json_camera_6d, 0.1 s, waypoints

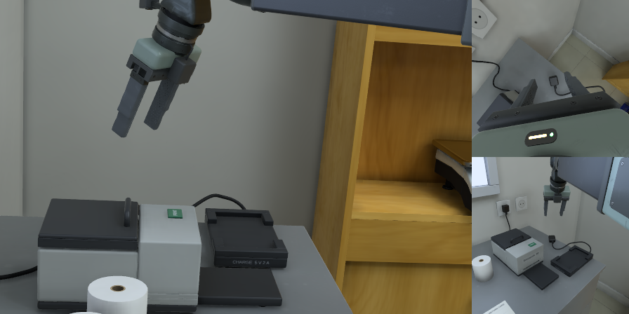R -154 -53 1175, -41 81 43, 53 -18 83, 68. Camera 455, 8 -96 -27
{"arm": {"position": [-0.154, -0.053, 1.175], "rotation": [-0.748, -0.565, 0.349, 0.525, -0.181, 0.831], "gripper": 0.068}}

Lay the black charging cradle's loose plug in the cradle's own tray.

{"arm": {"position": [-0.156, -0.027, 1.182], "rotation": [-0.741, -0.580, 0.339, 0.524, -0.185, 0.831], "gripper": 0.068}}
